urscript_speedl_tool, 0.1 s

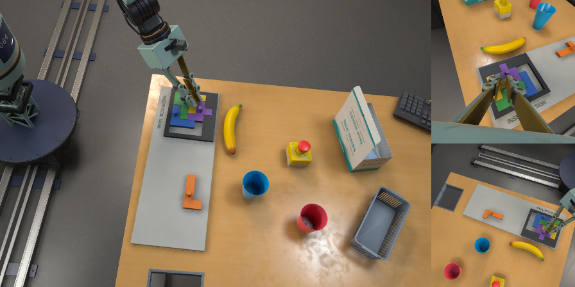R 4 1007 698, 47 82 -32, -57 1 -82, 17. Camera 1057, 7 88 46, 100 -8 0

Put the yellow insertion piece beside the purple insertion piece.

speedl(in_tool([0.000, 0.000, 0.000, 0.00, 0.00, 0.00]), a=5)
rq_move(218)
